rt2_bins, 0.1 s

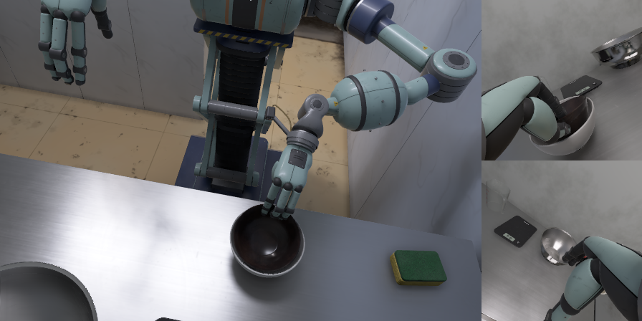R 576 -180 366, 0 0 -100, 100 0 0, 96, tips 15 -12 123, 21 106 124, 4 106 125, -13 107 122. L 616 140 85, 44 -18 -88, -89 3 -46, 0, tips 16 -39 124, 21 -53 126, 3 -51 124, -13 -55 122. Camera 1010 88 714, -63 -3 -78, -16 98 9

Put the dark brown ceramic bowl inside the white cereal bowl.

0 128 128 128 128 128 128 0 128 128 128 128 128 128 128 128 128 128 128 128 128 128 128 128 128 128 255 128 128 128 128 128 128 128 128 128 128 128 128
